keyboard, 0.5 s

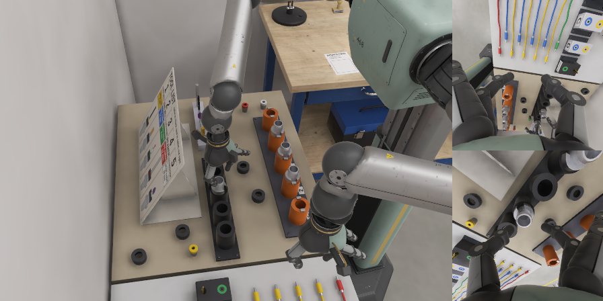R -8 938 751, 5 100 4, 58 -6 81, 46, tips 0 -33 145, 23 103 129, 0 31 146, -23 102 129. L 194 818 421, 1 100 1, -97 1 -24, 46, tips 0 33 145, 23 -102 129, 0 -31 146, -23 -102 129. Base. Camera 1951, 1 74 67, 100 -1 0

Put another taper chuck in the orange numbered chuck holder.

R> a3 f7 w1 q1 L> r1 w1 x1
